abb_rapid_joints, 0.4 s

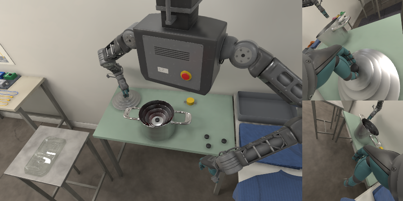R joints -25 67 -115 113 -82 -60 83, -241 -247 213, -7 -15 -99, 46 87 -17, 79, tips 15 0 124, 21 93 125, 4 94 126, -12 94 122. L joints -2 57 -33 48 -80 78 19, 183 570 69, 0 -1 -100, 53 85 -1, 34, tips 15 -22 124, 24 -70 125, 5 -72 125, -10 -42 57. Torso joints 621. Base. Camera -692 -292 1171, 58 40 -71, 47 -87 -11
T_ROB_R: MoveAbsJ [-24.7,66.7,-114.6,113.0,-82.3,-60.1,82.7], vmax, fine, tool0;
T_ROB_R: g_MoveTo 78.9;
T_ROB_R: Set_thumb [15.0,-0.2,124.3];
T_ROB_R: Set_index [20.6,93.3,125.5];
T_ROB_R: Set_middle [4.4,94.1,125.6];
T_ROB_R: Set_ring [-12.5,94.3,122.0];
T_ROB_L: MoveAbsJ [-2.0,56.6,-33.0,48.0,-79.6,78.0,19.3], vmax, fine, tool0;
T_ROB_L: g_MoveTo 34.0;
T_ROB_L: Set_thumb [14.7,-22.1,124.3];
T_ROB_L: Set_index [24.5,-70.5,125.2];
T_ROB_L: Set_middle [4.8,-71.7,125.1];
T_ROB_L: Set_ring [-10.0,-42.2,56.6];
Set_torso [621.4];
Set_base [0.0,0.0,0.0];

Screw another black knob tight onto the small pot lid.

T_ROB_R: MoveAbsJ [-24.7,66.6,-114.6,112.9,-82.2,-60.1,82.8], vmax, fine, tool0;
T_ROB_R: g_MoveTo 78.6;
T_ROB_R: Set_index [20.6,93.1,125.4];
T_ROB_R: Set_middle [4.3,94.2,125.6];
T_ROB_R: Set_ring [-12.4,94.5,122.0];
T_ROB_L: MoveAbsJ [-24.5,55.1,-11.3,53.7,-54.5,59.5,48.6], vmax, fine, tool0;
T_ROB_L: g_MoveTo 41.7;
T_ROB_L: Set_thumb [14.7,-18.1,124.3];
T_ROB_L: Set_index [23.5,-74.6,125.2];
T_ROB_L: Set_middle [5.7,-75.2,125.0];
T_ROB_L: Set_ring [-10.0,-40.2,65.0];
Set_torso [622.3];
